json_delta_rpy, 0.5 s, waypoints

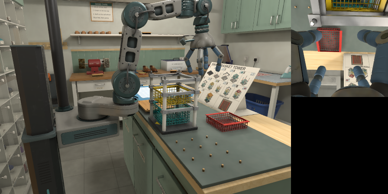R 539 -188 283, 13 -2 -99, 78 62 9, 102, tips 0 -60 157, 61 0 157, 0 61 157, -61 0 158. Base. Camera -86 -868 391, 42 87 -26, 90 -43 -1

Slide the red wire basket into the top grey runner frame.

{"arm": {"position": {"x": 92.2, "y": -70.2, "z": -163.9}, "rotation": {"roll": 1.1, "pitch": 6.6, "yaw": -1.5}, "grip": 0.63, "thumb": {"thumb_x": 0.0, "thumb_y": -0.4, "thumb_z": 0.2}, "index": {"index_x": 0.3, "index_y": 0.0, "index_z": 0.4}, "middle": {"middle_x": 0.0, "middle_y": -0.5, "middle_z": -0.1}, "ring": {"ring_x": 0.2, "ring_y": 0.0, "ring_z": 0.3}}}
